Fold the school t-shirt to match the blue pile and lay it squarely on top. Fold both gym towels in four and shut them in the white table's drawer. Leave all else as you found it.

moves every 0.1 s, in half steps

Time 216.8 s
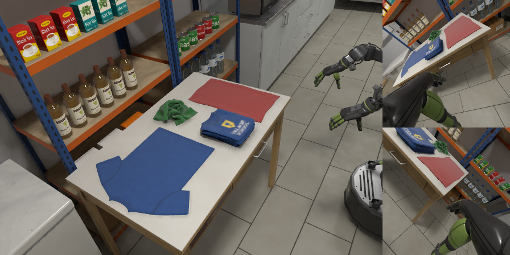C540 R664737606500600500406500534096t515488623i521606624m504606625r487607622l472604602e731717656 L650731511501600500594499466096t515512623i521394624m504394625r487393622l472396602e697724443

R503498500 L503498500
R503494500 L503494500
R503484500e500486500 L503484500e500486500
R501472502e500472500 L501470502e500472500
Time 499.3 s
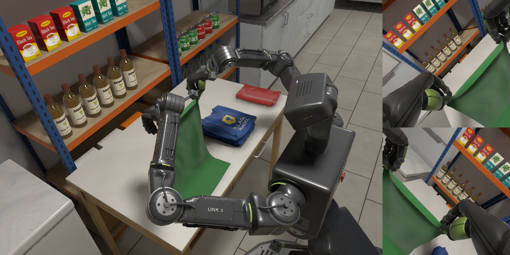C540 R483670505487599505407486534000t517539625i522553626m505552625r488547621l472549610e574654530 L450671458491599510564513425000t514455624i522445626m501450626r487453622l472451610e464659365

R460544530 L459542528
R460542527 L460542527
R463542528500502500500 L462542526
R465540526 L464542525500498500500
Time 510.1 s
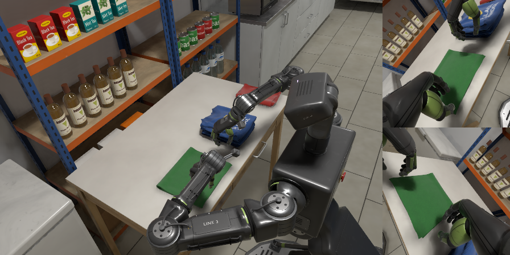C540 R510726494505600499401505510029t515525625i521569625m504569625r487570622l472572609e592678540 L491731443504600493548492413029t515475624i521431625m504431625r488430622l473429609e461683358

R503496508500492503500 L524498512500518500500r500499500
R503494508500488503500i500501500m500501500 L526498515500522500500l500499500
R504494509500488503500 L530496517500526500500
R504494509500486503500 L534496519500528500500
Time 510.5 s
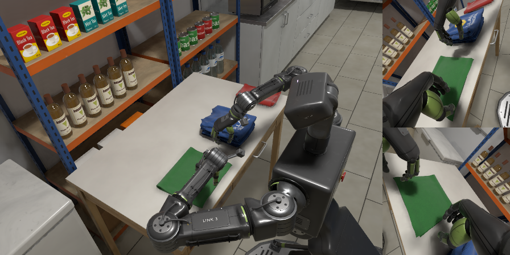C540 R511725496503600500400503502031t515524625i521570625m504570625r487571622l472572609e596679540 L497731447503600492532491406030t515476624i521431625m504430625r488430621l473428609e461684362

R504494509500484503500 L538498521500530500500
R504492509500484503500 L542498523500534500500
R504492512500484503500 L544498525500536500500
R504492512498482504500 L544496525500536500500
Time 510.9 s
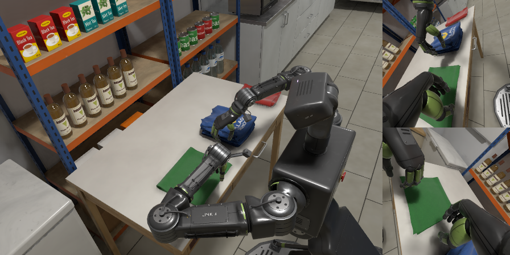C540 R511724498501600500401501490031t515524625i521570625m504570626r487571622l472572609e600679540 L505731452500600491507491401030t515476624i521431625m504430625r488430621l473428609e460684370

R504494509498484504500 L537496520502530499500e501494532
R503494508500490503500 L528498514502522499500
R504494505498490501500 L524498512500520500500
R504494505498490501500 L524496512500520500500
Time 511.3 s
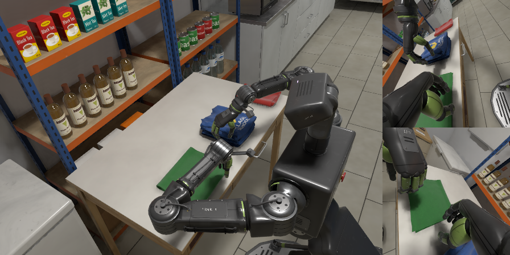C540 R512723500499600498402499480031t515524625i521570625m504570626r487571622l472572609e604680540 L511730456499600491489491401030t515476624i521431625m504430625r488430621l473428609e460683376

R502496506500490503500 L524496512500520500500
R502496506501490502500 L524498512500520500500
R502494506501490502500 L525498514502520499500
R504494505498492501500 L525498514502520499500
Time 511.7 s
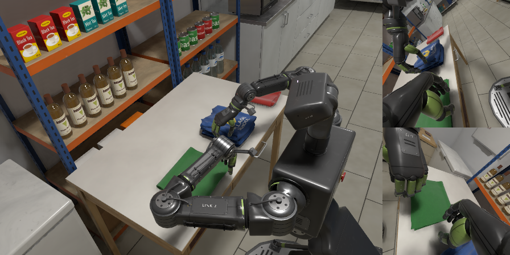C540 R512722502498600498404498473031t515524625i521570625m504570626r487571622l472572609e605680540 L517730459498600492474491404030t515476624i521431625m504430625r488430621l473428609e461684381

R504494505498492501500 L524498512500520500500
R502496503500490503500 L524498512501520502500
R501496504500490503500 L526496511500520500500
R502494506500490503500 L526496511500520500500
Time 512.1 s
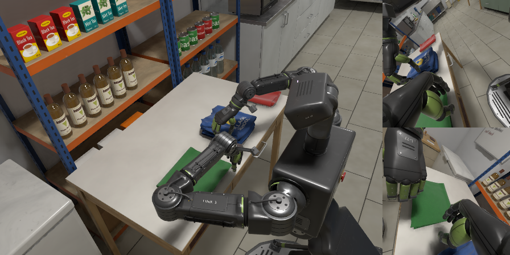C540 R512722504497600497406496467031t515524625i521570625m504570626r487571622l472572609e607681540 L522730462497600492460491409030t515476624i521431625m504430625r488430621l473428609e462684387

R503494508500486503500 L532498516500526500500
R504494509500484503500 L540498523500532500500
R504492512500482503500 L542498523500536500500
R504492512500482503500 L541496522502534499500
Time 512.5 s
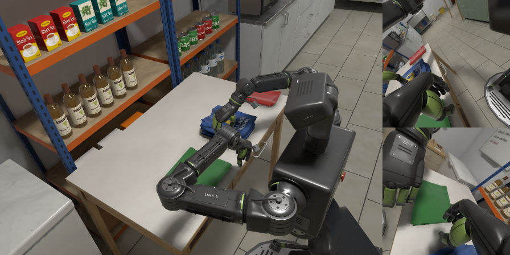C540 R513721506495600496411494455031t515524625i521570625m504570626r487571622l472572609e608682540 L530730467495600493440491421030t515476624i521431625m504430625r488430621l473428609e464684396

R502492509500484503500 L540496520502532499500
R502492506500486503500 L536498518500530500500
R502494506498488501500 L532498516500526500500
R505496506498488501500 L528498514500522500500
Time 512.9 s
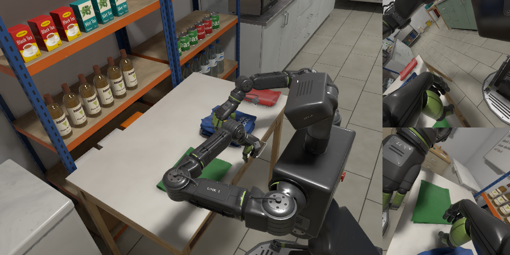C540 R513720508494600495416492446031t515524625i521570625m504570626r487571622l472572609e609682540 L537730471494600494424491435030t515476624i521431625m504430625r488430621l473428609e468686405

R504496505500490503500e502496499 L523498510500520500500e512496526
R502494503501494502500 L518498507502516499500e509494518
R500494500500496500500e498498504 L510496503e508500511
R500498497500498500500 L504498499500502500500
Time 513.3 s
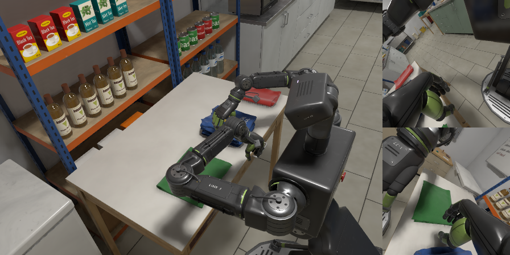C540 R514719509493600494419491442031t515524625i521570625m504570626r487571622l472572609e609683540 L541729473493600495419492443030t515476624i521431625m504430625r488430621l473428609e470686410

hold
hold
hold
hold
R500496497 L499496496
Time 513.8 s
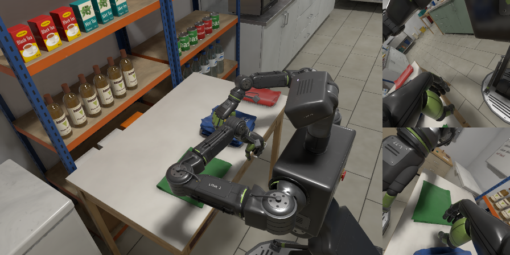C540 R514720509493600495419491442031t515524625i521570625m504570626r487571622l472572609e609682540 L540730473493600495419491443030t515476624i521431625m504430625r488430621l473428609e470685410

R499496496
R499496496 L499498496
hold
hold
B501500501
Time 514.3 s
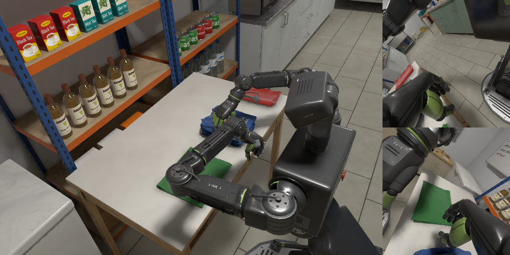C540 R513719509493600495419491442031t515524625i521570625m504570626r487571622l472572609e609682540 L540729473493600495419491443030t515476624i521431625m504430625r488430621l473428609e470685410

B505496509
B512489525
B521482542
B529477555
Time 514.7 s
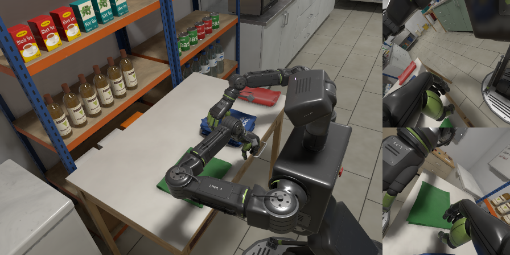C540 R506719510493600495423491437031t515524625i521570625m504570626r487571622l472572609e598682548 L535729475493600495423491437030t515476624i521431625m504430625r488430621l473428609e469685408

B533473563
B535472567
B534473565
B530477556
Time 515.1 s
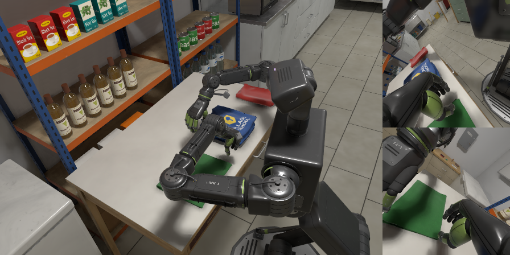C540 R481720513494600493436491424031t515524625i521570625m504570626r487571622l472572609e565682567 L516730485495600493436491424030t515476624i521431625m504430625r488430621l473428609e465685405

B523482544
B514489528
B505495512
hold
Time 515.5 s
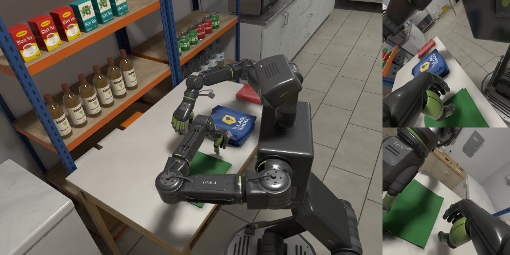C540 R469720511495600492444491418031t515524625i521570625m504570626r487571622l472572609e548682573 L507730487496600493444492418030t515476624i521431625m504430625r488430621l473428609e464685402

hold
hold
hold
hold
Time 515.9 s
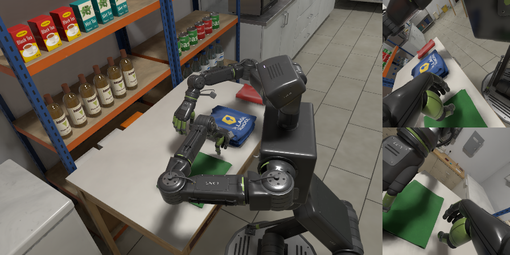C540 R470719511495600492444491418031t515524625i521570625m504570626r487571622l472572609e549682573 L508729486496600493443491418030t515476624i521431625m504430625r488430621l473428609e464685403

hold
hold
hold
hold
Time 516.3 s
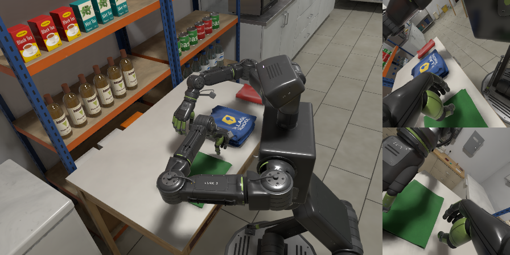C540 R470719511495600492444491418031t515524625i521570625m504570626r487571622l472572609e549682573 L508729486496600493443491418030t515476624i521431625m504430625r488430621l473428609e464685403

R502508499 L502506499
R503518500 L503514500
R503526500 L505520504
R504532502498498501500 L505522504
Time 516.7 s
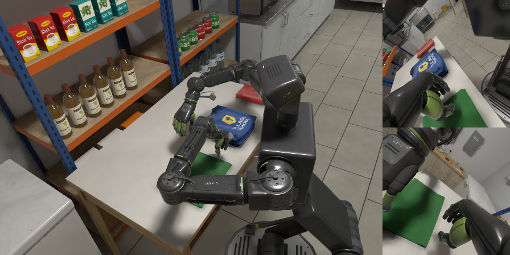C540 R470723512495600492444491418031t515524625i521570625m504570626r487571622l472572609e549683573 L508732487496600492443491418030t515476624i521431625m504430625r488430621l473428609e464687403

R505538504 L505526504500498500500
R505542504498500501500 L506530505
R504546502498500501500 L506534505
R504548502498498501500 L506536505501498502500
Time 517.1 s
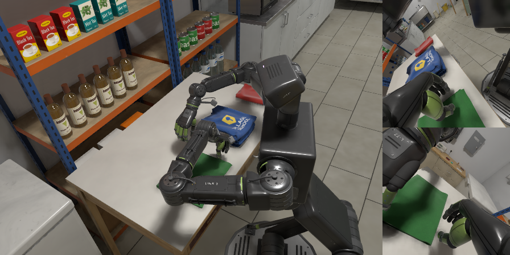C540 R471732513494599491444489418031t515524625i521570625m504570626r487571622l472572609e551687573 L509739488496600492444491418030t515476624i521431625m504430625r488430621l473428609e465691405

R505548504500498503500 L506536505
R505548504 L508534504
R505546504498500501500 L508534504
R504544502 L506532505
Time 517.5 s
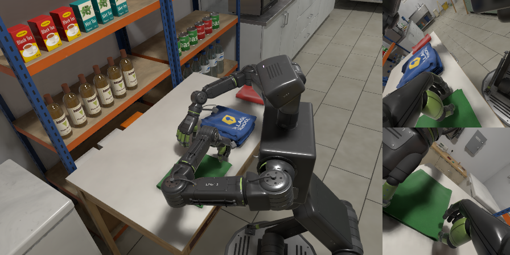C540 R471743514493599490445488417031t515524625i521570625m504570626r487571622l472572609e553691573 L510747490495600492445491417030t515476624i521431625m504430625r488430621l473428609e466695406

R504538502498498501500 L505530504500498500500
R504534502e503504500 L504526502
R504528502 L504520502
R503520500500500503500 L504514502
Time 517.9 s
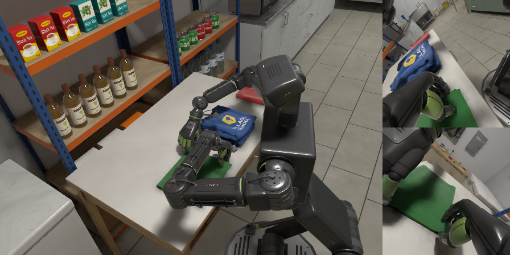C540 R472751515493599489446487417031t515524625i521570625m504570626r487571622l472572609e553692573 L511753491495600492445491417030t515476624i521431625m504430625r488430621l473428609e467699407

R503510498 L503508500
R502502499500500500500
hold
hold
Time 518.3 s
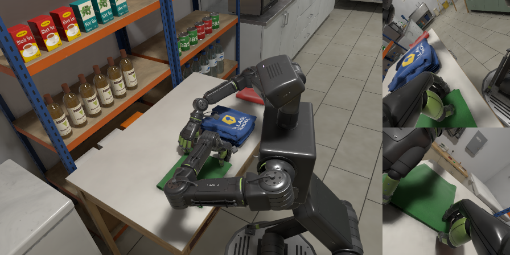C540 R472753515493599488446486417031t515524625i521570625m504570626r487571622l472572609e553693573 L511754491495600492445491417030t515476624i521431625m504430625r488430621l473428609e467700408

hold
R503500498 L502500499
R503504498 L502504499
R502506499 L502506496
R500506497 L502506496
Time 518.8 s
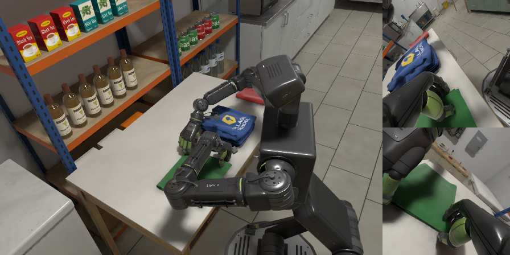C540 R472754515493599488446486417031t515524625i521570625m504570625r487571622l472572609e553693573 L511755491495600492445491417030t515476624i521431625m504430625r488430621l473428609e467700408

R500506497 L500506497
R500506497 L502506499
R500508497 L502506499
R502508499 L500506497t499500500
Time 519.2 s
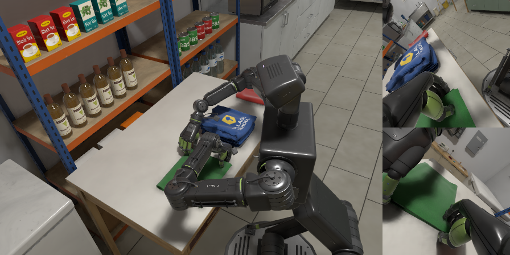C540 R472755515492599488446486417031t515524625i521570625m504570625r487571622l472572609e553694573 L511757491495600492445491417031t515476624i521431625m504431625r488430621l473428609e467701408

L500506497i500499500
Rt500499500
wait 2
Li500498500
hold
Rt499499500
Rm501500500 Li500498501
R502508496t499503500i500495500m500495500r500494500l500495500 Lt500495500i500502501m500505500r500505500l500505500
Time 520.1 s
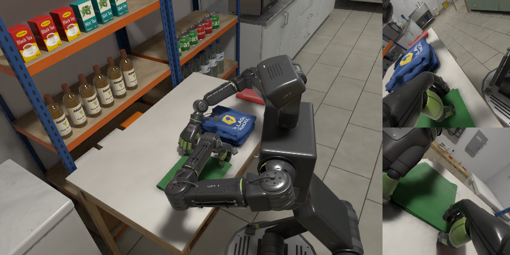C540 R472755515492599488446486417031t515524624i521570625m504570625r487571622l472572609e553694573 L512757491495600492445491417031t515477624i521431625m504431625r488430621l473428609e467701408

R501508494498500501500 L499504496i500503500
R500508493497500502500t500504500i500495500m500495500r500494500l500495500 L497506492498500501500i500505500r500505500l500505500
R500508493496500501500i500494500m500495500r500494500l500495500 L496506491t500494500i500506500m500505500r500505500l500505500
R500508493496500501500t500505500i500494500m500495500r500494500l500495500 L496506491498500501500m500505500r500505500l500505500
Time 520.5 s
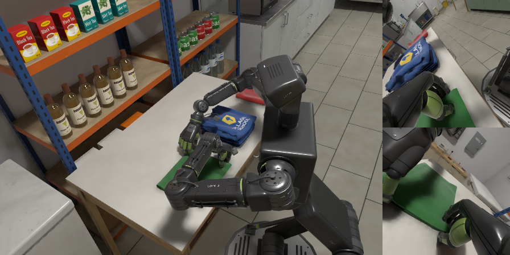C540 R472755514491599487446484417025t515525624i521565626m504565625r487564622l472566609e553695573 L511757491495600492446490417023t515473624i521435625m504435625r488436622l472434609e467701407

R498508491497500502500i500494500m500495500r500494500l500495500 L496506491498500501500t500495500i500505500m500505500r500505500l500505500
R498508491497500502500t500499500i500493500m500494500r500494500l500495500 L496506491497500502500t500494500i500506500m500506500r500505500l500505500
R498508491495498504500t500499500i500493500m500494500r500494500l500495500 L496506491t500494499i500506499m500507499r500505500l500505500
R498508491494498502500i500492500m500494500r500494500l500495500 L494506489t500498500i500507500m500507499r500505500l500505500
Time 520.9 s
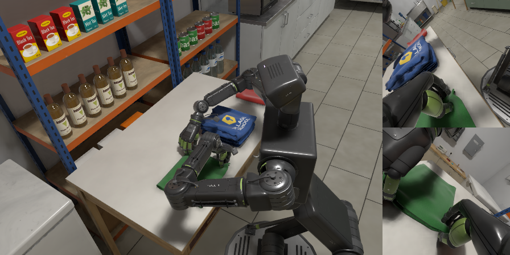C540 R471755513489598485447481418020t515523625i521558626m504559626r487556622l472560609e553695573 L511756490493599491446488417016t514470625i521439626m504439627r488442622l472440609e467700407

R498510491496500501500i500492499m500494499r500494499l500495500 L494508489497500500500i500507500m500508499r500505500l500505500
R498510491497500502500i500491498m500493499r500494499l500495500 L496506491497500502500t501501500i500506500m500506499r500506500l500505500
R498510491497500502500i500492498r500495500l500495500 L496506491i500508499m500507499r500506500l500505500
R498510491496500501500m500494500l500495500 L496506491i500508499m500507499r500506500l500505500
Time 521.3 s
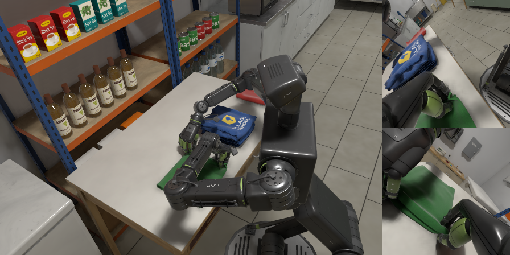C540 R470754512488598483447479418016t515520625i522551626m504552626r487549621l472554609e553696572 L510757489492599489446487417009t514470624i521446626m504446626r487448622l472446609e467700407

R500508493m500494500l501495500 L497506492497498500500i500507498r500505499l501505500
Rt501515498i499495498m500498499 Lt501497500i500503499m500502499
R502506496t502530493i498488495m501494497 Lt503482496i499508497m500505497
Rt504542485i497482491m501491494 L498506494t504469489i498514494m500508495
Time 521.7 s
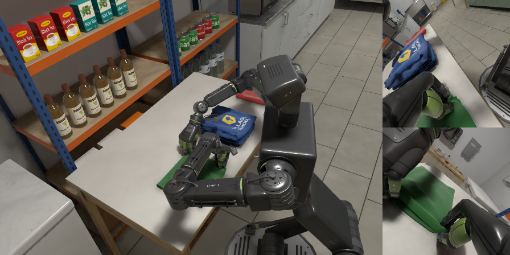C540 R470755512488598482447478418005t516527624i521547624m504548625r487547622l473549609e552696572 L509757488492599488446486417006t514471625i521451625m504449626r487452622l473451609e467700407

Rt504537485i497482491m501491495 Lt506460482i497519490m501511494
Rt503535484m501491495 Li497520490
Rm502491496
Rt503536484 Lt505463483
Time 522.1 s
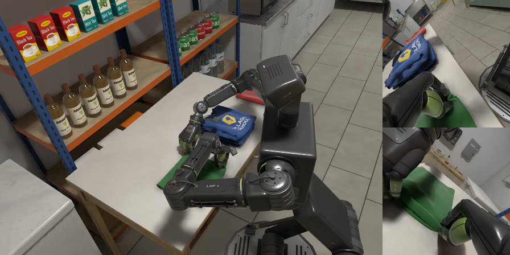C540 R470754511488597481447477418000t516531624i521546624m503546624r487547622l473549609e552696572 L509757488492599488447486417003t514468624i522451625m506450625r487452622l473451609e467699407

R502504499 Lm499511495
R500500497503500500500 L501500494502502499500t505462483
R499492496504500499500 L500494493503502498500m499512494
R500482493505500496500t504536484 L498484491503500498500
